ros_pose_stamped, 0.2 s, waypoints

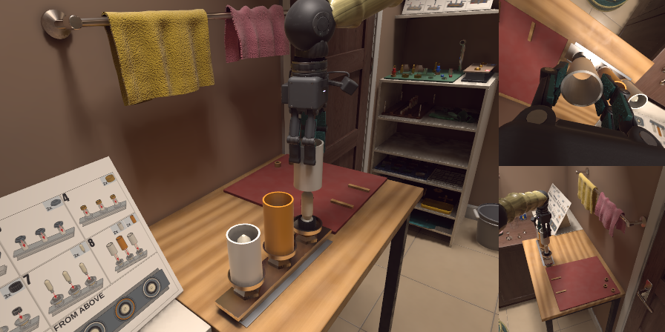R 679 -14 1072, 0 0 -100, -8 100 0, 57. Camera 444 556 1315, 50 -76 -41, -85 -53 -6
pose: {position: {x: 0.6788, y: -0.0138, z: 1.0719}, orientation: {x: -0.041, y: 0.999, z: -0.001, w: 0.001}}
gripper: {position: 0.0568}

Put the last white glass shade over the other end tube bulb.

pose: {position: {x: 0.6809, y: -0.0135, z: 1.0507}, orientation: {x: -0.041, y: 0.999, z: -0.006, w: -0.002}}
gripper: {position: 0.0446}
